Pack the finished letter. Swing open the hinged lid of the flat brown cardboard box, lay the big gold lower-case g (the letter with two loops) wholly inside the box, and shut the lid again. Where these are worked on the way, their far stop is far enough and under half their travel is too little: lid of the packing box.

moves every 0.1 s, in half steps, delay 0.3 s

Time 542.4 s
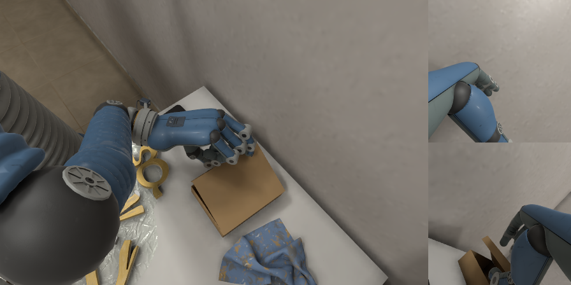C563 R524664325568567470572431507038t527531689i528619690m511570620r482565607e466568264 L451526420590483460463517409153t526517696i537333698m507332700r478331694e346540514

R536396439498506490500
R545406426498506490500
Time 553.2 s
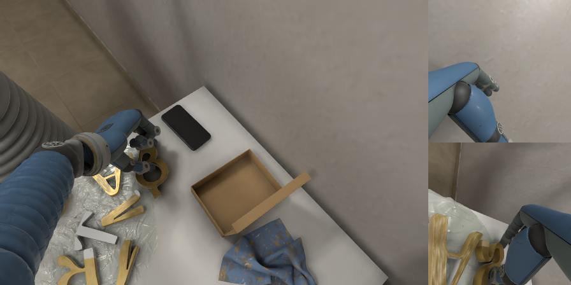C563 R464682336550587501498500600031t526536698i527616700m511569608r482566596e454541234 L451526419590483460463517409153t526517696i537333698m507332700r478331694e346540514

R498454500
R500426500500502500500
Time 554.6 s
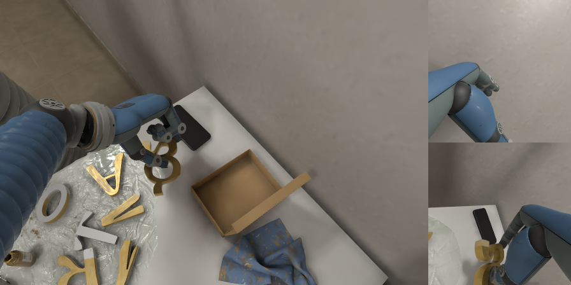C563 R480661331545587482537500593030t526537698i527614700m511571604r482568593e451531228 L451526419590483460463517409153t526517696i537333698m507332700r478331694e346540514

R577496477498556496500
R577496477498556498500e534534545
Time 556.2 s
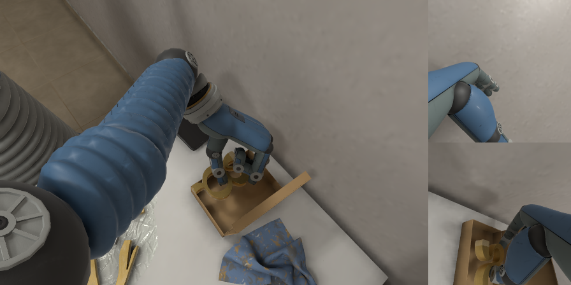C563 R526665313499587450600502501029t527538697i527614699m511571604r482568593e469546254 L451526420590483460463517409153t526517696i537333698m507332700r478331694e346540514

hold
hold
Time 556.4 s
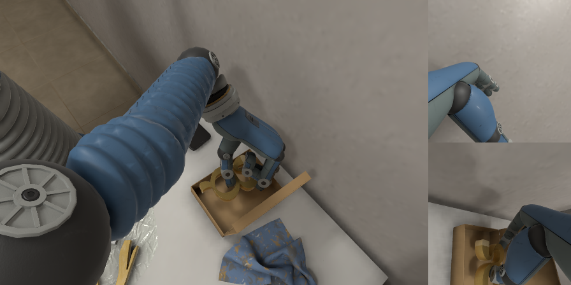C563 R531666311492587451599502488028t527538697i527613699m511571604r482568593e471548258 L451526420590483460463517409153t526517696i537333698m507332700r478331694e346540514

hold
R498496500
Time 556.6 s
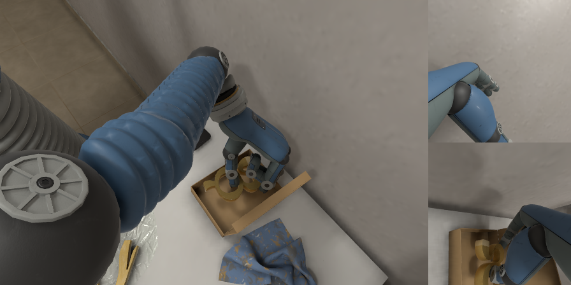C563 R532667311491587451599501484028t527538697i527613699m511571604r482568593e472549260 L451526420590483460463517409153t526517696i537333698m507332700r478331694e346540514

hold
R498500500
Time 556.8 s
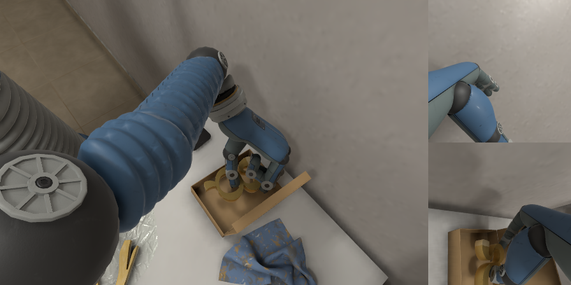C563 R532667311491587451599501484028t527538697i527613699m511571604r482568593e472549260 L451526419590483460463517409153t526517696i537333698m507332700r478331694e346540514

R500520500500502500500
R500544498500504500500
R500560498
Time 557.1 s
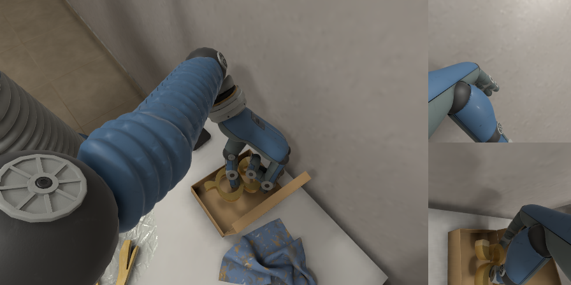C563 R533667311492587451599500484028t527538697i527613699m511571604r482568593e472549260 L451526420590483460463517409153t526517696i537333698m507332700r478331694e346540514

R498564500e503542534
R498556500
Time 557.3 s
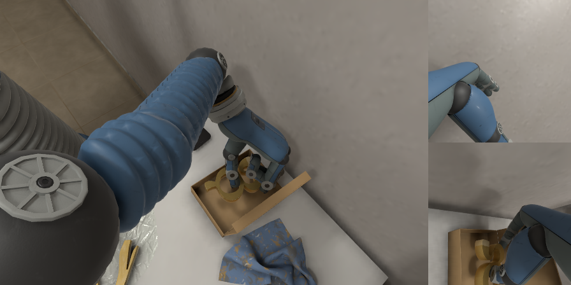C563 R533667311492587451599500484028t527538697i527613699m511571604r482568593e472549261 L451526420590483460463517409153t526517696i537333698m507332700r478331694e346540514

R496544500
R496528500
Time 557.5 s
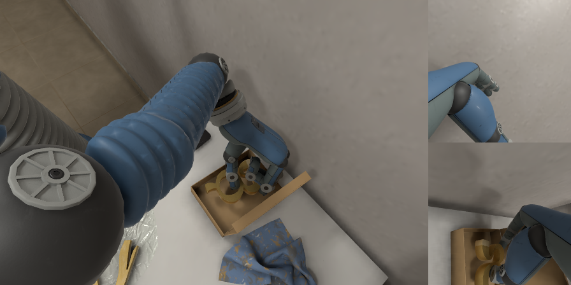C563 R533672311491586451598501483028t527538697i527613699m511571604r482568593e472551263 L451526420590483460463517409153t526517696i537333698m507332700r478331694e346540514

hold
hold
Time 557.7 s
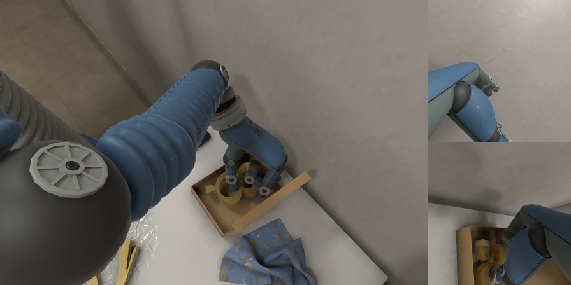C563 R533677311490586451598501482028t527538697i527613699m511571604r482568593e472554265 L451526420590483460463517409153t526517696i537333698m507332700r478331694e346539514

R498498502500500498500
hold
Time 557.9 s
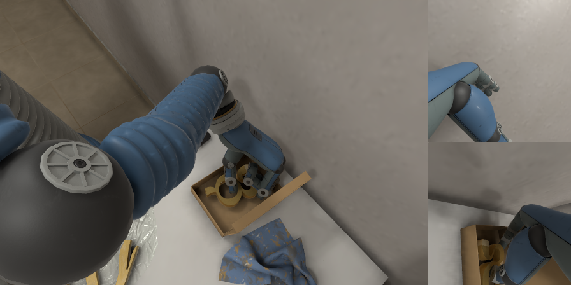C563 R533680311490586451598501482028t527539697i527613699m511571604r482568593e472555266 L451526419590483460463517409153t526517696i537333698m507332700r478331694e346539514

R498496500
Rt500502500
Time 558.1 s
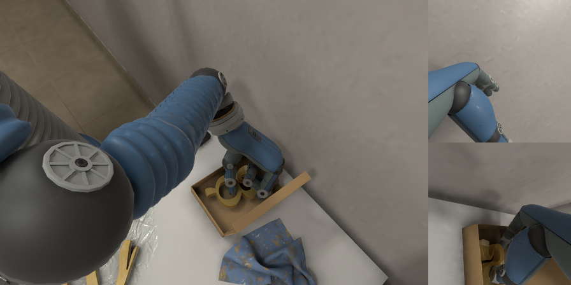C563 R533681311491586451598500482028t527539697i527613699m511571604r482568593e472556266 L451526419590483460463517409153t526517696i537333698m507332700r478331694e346539514

Rt500501500i500499500
Rt500499500i500501500
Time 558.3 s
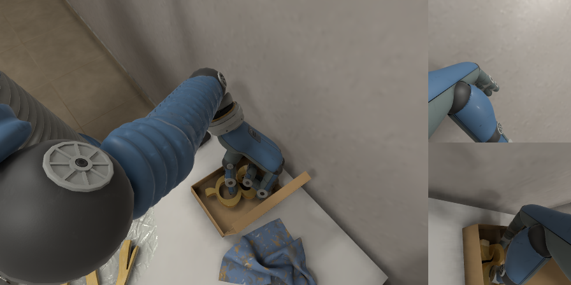C563 R533681311491587451598500482028t527539697i527613699m511571604r482568593e472556266 L451526419590483460463517409153t526517696i537333698m507332700r478331694e346539514

Rt500498500i500503500
Rt500496500i500504500
Rt500495500i499504500
Rt500493500i499504500m500499507r500498506
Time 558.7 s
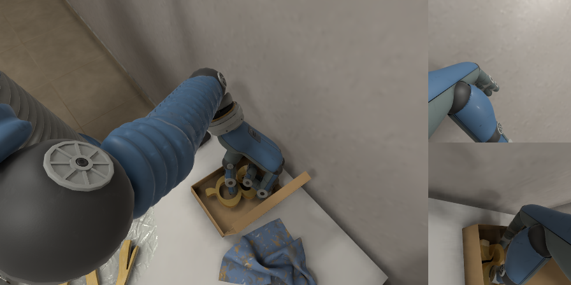C563 R533681311491586451598500482029t526538697i527614699m511571604r482568593e472556266 L451526420590483460463517409153t526517696i537333698m507332700r478331694e346539514

Ri500503500m500499511r500498508
Ri500503500m500499511r500499509
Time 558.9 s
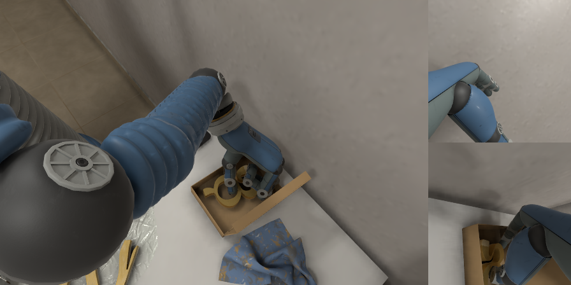C563 R533681311491587451598500482031t526536697i527616699m511571604r482568593e472556266 L451526420590483460463517409153t526517696i537333698m507332700r478331694e346539514

Rm500500508r500499507
Rt500499500m500500504r500499505
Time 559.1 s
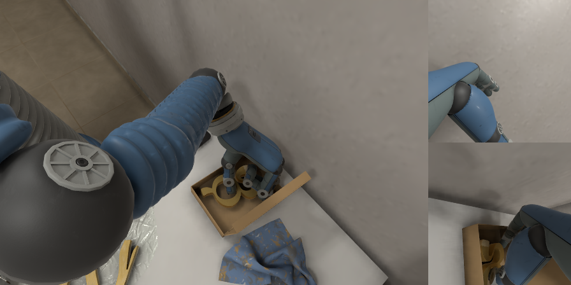C563 R533681311491587451598500482037t526532697i526619699m511570608r482566596e472556266 L451526420590483460463517409153t526517696i537333698m507332700r478331694e346539514

Rm500500503r500499503
hold
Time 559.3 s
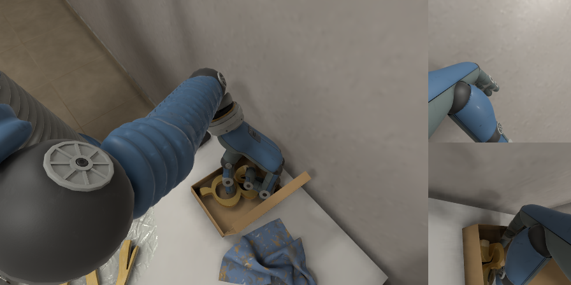C563 R533681311491587451598500482039t526530697i527621699m511570615r482566602e472556266 L451526420590483460463517409153t526517696i537333698m507332700r478331694e346539514

Rr500500501
hold
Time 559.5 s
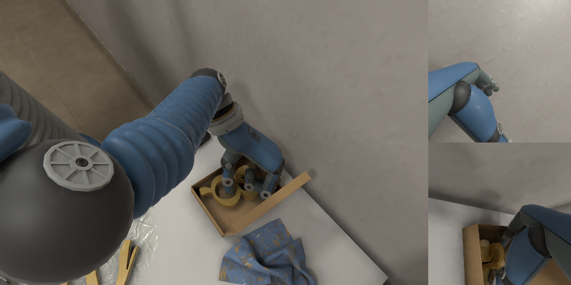C563 R533681311491587451598500482040t526529697i526621699m511570619r482565606e472556266 L451526420590483460463517409153t526517696i537333698m507332700r478331694e346539514

hold
R496466500
R496436500
R494406498
R488394496502500498500e493458460
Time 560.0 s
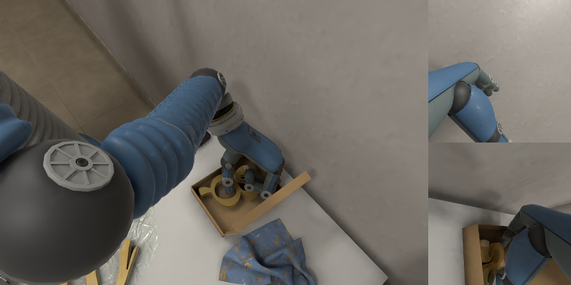C563 R533681311491586451598500482040t526529697i526621699m511570619r482565606e472556266 L451526420590483460463517409153t526517696i537333698m507332700r478331694e346539514

R470388487502500494500
R455386478502500490500
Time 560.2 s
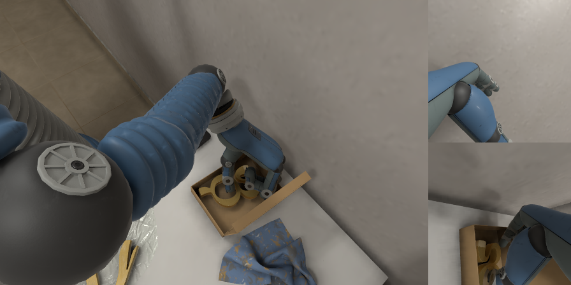C563 R533677311492587451598499483040t526529697i526621699m511570619r482565606e472554265 L451526419590483460463517409153t526517696i537333698m507332700r478331694e346540514

R435384468504500486500
R421384461505500484500
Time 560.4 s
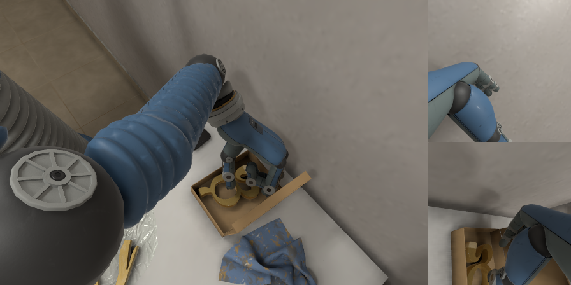C563 R532669311493587451598499483040t526529697i526621699m511570619r482565606e472551262 L451526420590483460462517409153t526517696i537333698m507332700r478331694e346539514

R414384455507500482500
R412384449507500480500
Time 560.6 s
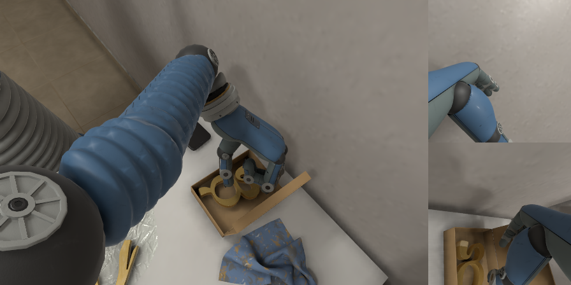C563 R529661309496588452598496483040t526529697i526621699m511570619r482565606e470547257 L451526419590483460462517409153t526517696i537333698m507332700r478331694e346540514

R420386437507502480500
R439392424507502478500
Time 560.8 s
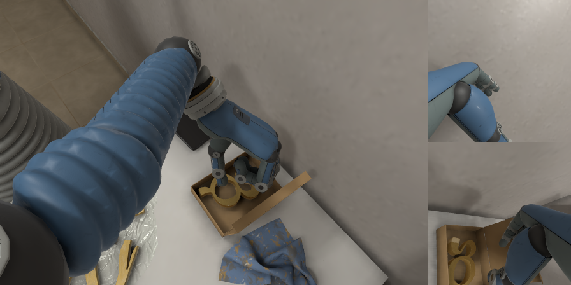C563 R524652307500589454598491484040t526529697i526621699m511570619r482565606e467542250 L451526419590483460462517409153t526517696i537333698m507332700r478331694e346540514

R477416407507502480500
R516444394505502482500
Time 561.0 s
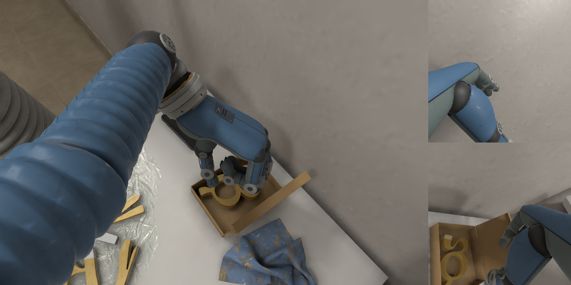C563 R518644303506590456598486484040t526529697i526621699m511570619r482565606e463537243 L451526419590483460462517409153t526517696i537333698m507332700r478331694e345540514

R542484391502502488500
R551518402
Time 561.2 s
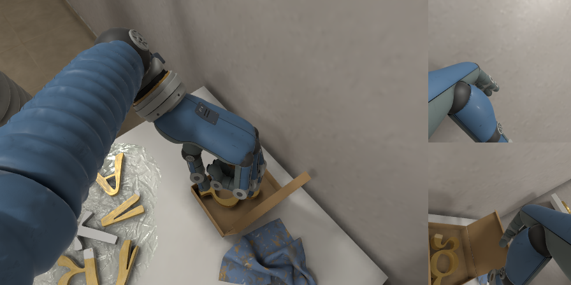C563 R514636298512590459597480484040t526529697i526621699m511570619r482565606e458532236 L451526419590483460462517409153t526517696i537333698m507332700r478331694e345540514

R538548431500502496500
R517564467500500496500
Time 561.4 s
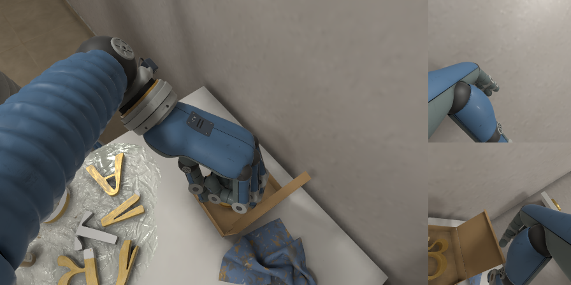C563 R515632290516590460595475483041t526529697i526621699m511570619r482565606e452527229 L451526419590483460462517409153t526517696i537333698m507332700r478331694e345540514

R484558513496496496500
R456540552494492498500
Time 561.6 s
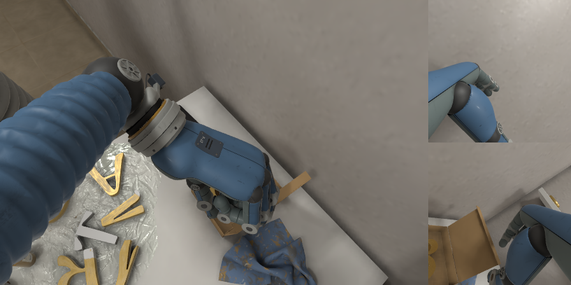C563 R520634283517590460595474483041t526529697i526621699m511570619r482565606e447524225 L451526419590483460462517409153t526517696i537333698m507332700r478331694e345540514

R439522574488486498500
R433516582486484500500
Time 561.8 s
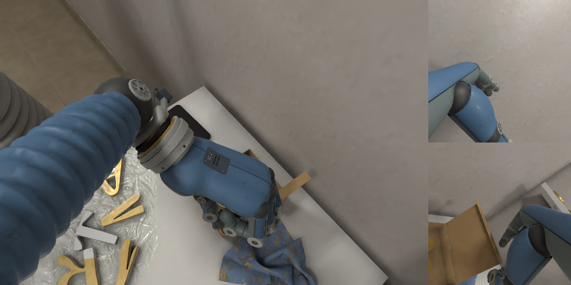C563 R522639280517590460595474482041t526529697i526621699m511570619r482565606e447524225 L451526419590483460463517409153t526517696i537333698m507332700r478331694e345540514

R435520580484482499500e546558554
R437528574482480501500
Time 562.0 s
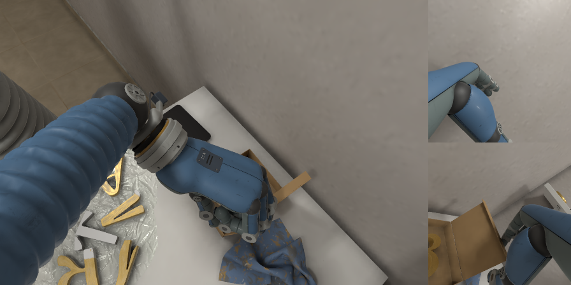C563 R519642283519589460595473485041t526529697i526621699m511570619r482565606e449527227 L451526419590483460463517409153t526517696i537333698m507332700r478331694e345540514

R435540574478474501500
R433552576474468501500
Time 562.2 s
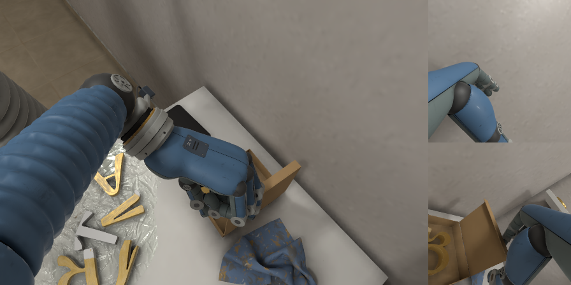C563 R514643289522588457595472490041t526529697i526621699m511570619r482565606e453530230 L451526420590483460463517409153t526517696i537333698m507332700r478331694e345539514

R433562574470462499500
R436572566466460499500
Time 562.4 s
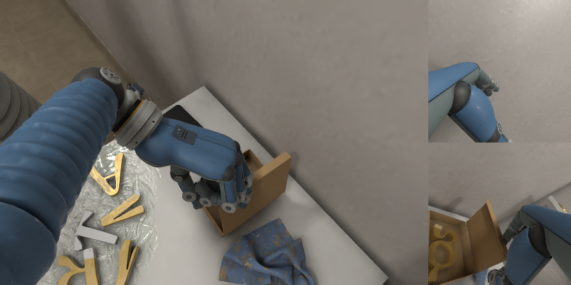C563 R510645295524586454596471496041t526529697i526621699m511570619r482565606e456534234 L451526420590483460463517409153t526517696i537333698m507332700r478331694e345539514

R444580554466458501500
R453582542466460501500
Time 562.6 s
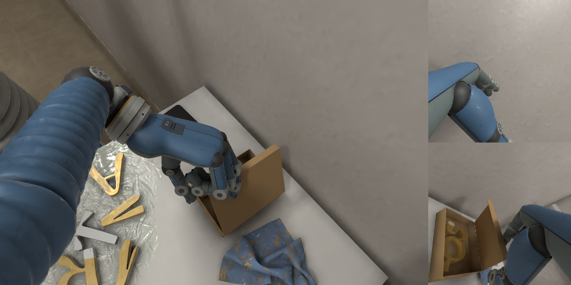C563 R506649300528582451596471506041t526529697i526621699m511570619r482565606e459539239 L451526419590483460463517409153t526517696i537333698m507332700r478331694e346540514

R463580531468462501500e510566548
R471574521472464501500e505554538
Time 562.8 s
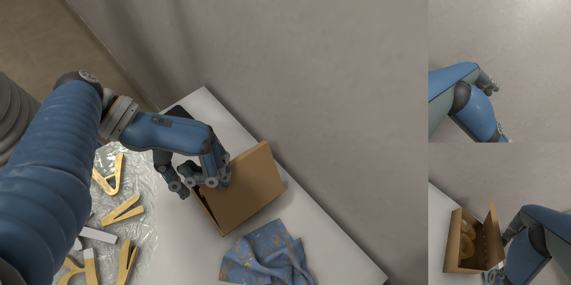C563 R501654305534578447594472519041t526529697i526621699m511570619r482565606e462546245 L451526420590483460463517409153t526517696i537333698m507332700r478331694e346540514

R480562513478470501500
R486552508484476501500
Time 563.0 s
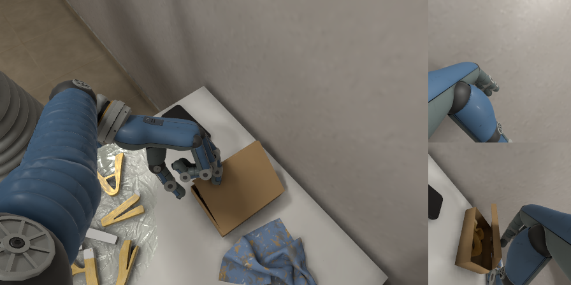C563 R498660308540572443591474531041t526529697i526621699m511570619r482565606e465552250 L451526420590483460463517409153t526517696i537333698m507332700r478331694e346540514

R490538504490484502500
R494528504
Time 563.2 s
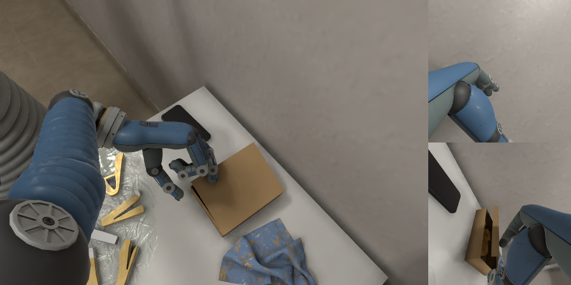C563 R497666309545568442588477541041t526529697i526621699m511570619r482565606e465557254 L451526420590484460463517409153t526517696i537333698m507332700r478331694e346539514

R494520502
R496514502
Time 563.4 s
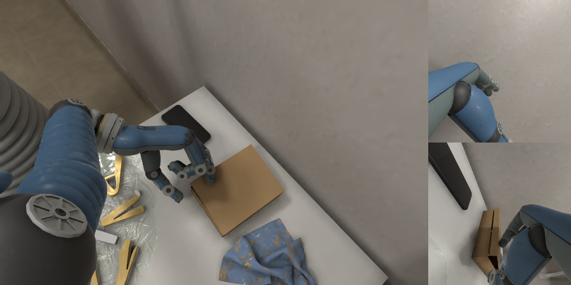C563 R496670310549565442585479548041t526529697i526621699m511570619r482565606e465560256 L451526419590483460463517409153t526517696i537333698m507332700r478331694e346539514

hold
hold
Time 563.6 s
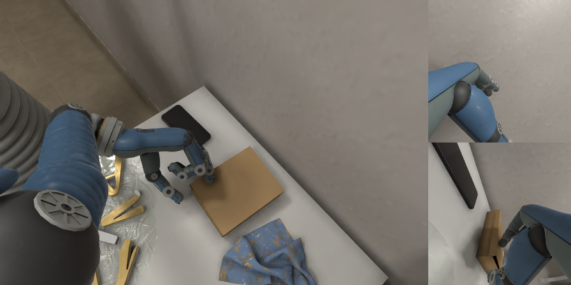C563 R496672310550564442584480550041t526529697i526621699m511570619r482565606e465561257 L451526419590483460463517409153t526517696i537333698m507332700r478331694e346539514

hold
hold
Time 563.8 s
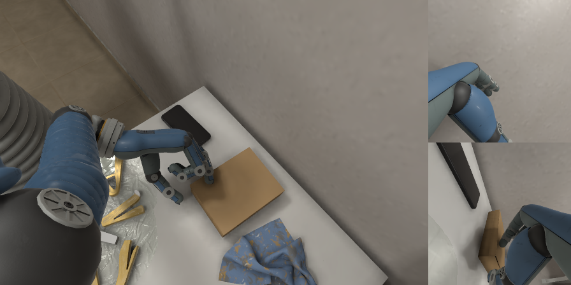C563 R496674310550564442584480550041t526529697i526621699m511570619r482565606e465562258 L451526420590483460463517409153t526517696i537333698m507332700r478331694e346539514

hold
R498470500
R496442502
R494412508502500502500e499454468
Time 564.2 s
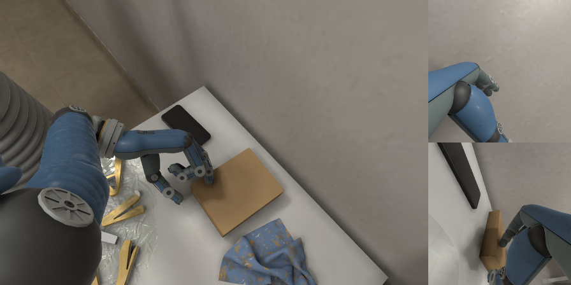C563 R496674310550564442584480550041t526529697i526622699m511570619r482565606e465562258 L451526419590483460463517409153t526517696i537333698m507332700r478331694e346539514

R487396516504500504500e497448462
R479390527508500506500e495448462
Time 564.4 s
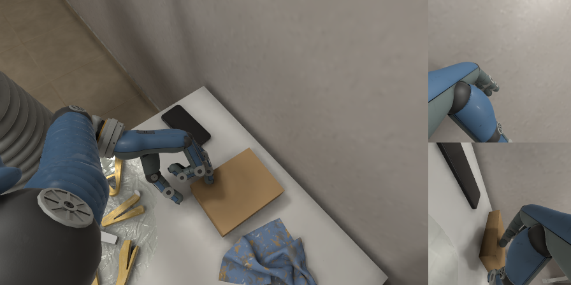C563 R496673310550564442584480550041t526529697i526621699m511570619r482565606e465562258 L451526420590483460463517409153t526517696i537333698m507332700r478331694e346540514

R473386537510500508500
R466386545514502512500
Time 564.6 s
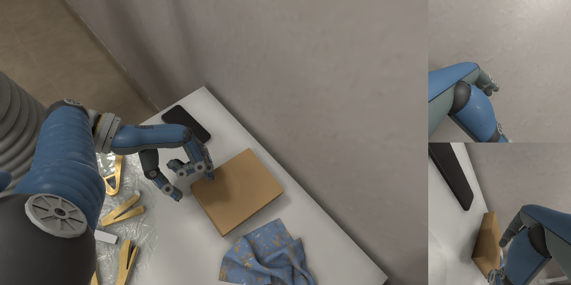C563 R495667311550565443584480550041t526529697i526621699m511570619r482565606e465559256 L451526420590483460463517409153t526517696i537333698m507332700r478331694e346540514

R464390549514502512500
R471416537512502510500
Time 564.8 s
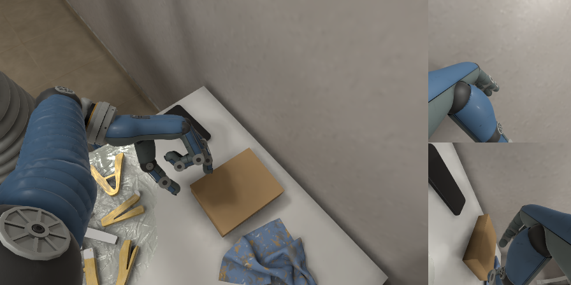C563 R494659313548567444584481550041t526529697i526621699m511570619r482565606e465555252 L451526419590483460463517409153t526517696i537333698m507332700r478331694e346540514

R481448523
hold
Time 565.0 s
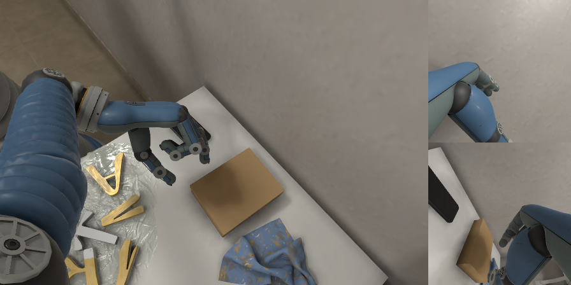C563 R492651316546571447585482549041t526529697i526621699m511570619r482565606e465551250 L451526420590483460463517409153t526517696i537333698m507332700r478331694e346540514

hold
hold
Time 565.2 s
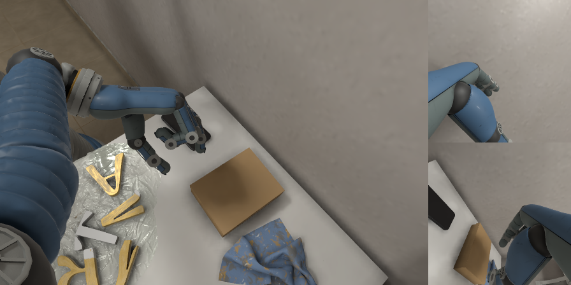C563 R489644320543574449586483548041t526529697i526621699m511570619r482565606e465547248 L451526420590483460463517409153t526517696i537333698m507332700r478331694e346540514

hold
hold
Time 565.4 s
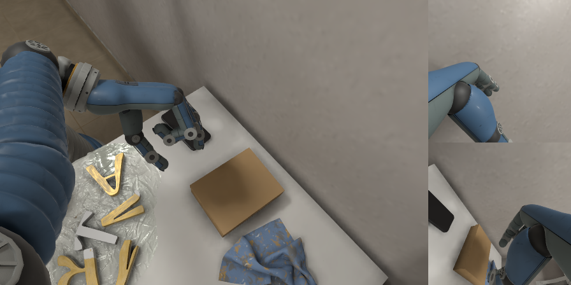C563 R489643320543575450586483548041t526529697i526621699m511570619r482565606e464546248 L451526419590483460463517409153t526517696i537333698m507332700r478331694e346540514

hold
hold
